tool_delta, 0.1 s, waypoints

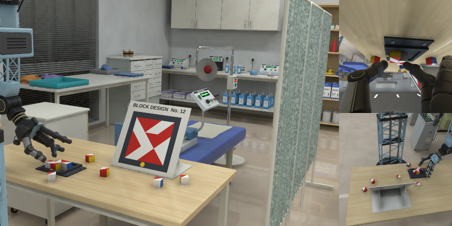R -484 497 1499, 66 69 -28, 41 -2 91, 39, tips 0 -32 176, 30 121 161, 0 30 178, -30 120 161. Camera 559, 1 20 98, 100 -3 0

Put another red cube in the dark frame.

R487507493500498502505t500498500i500505496m500502500r500505496
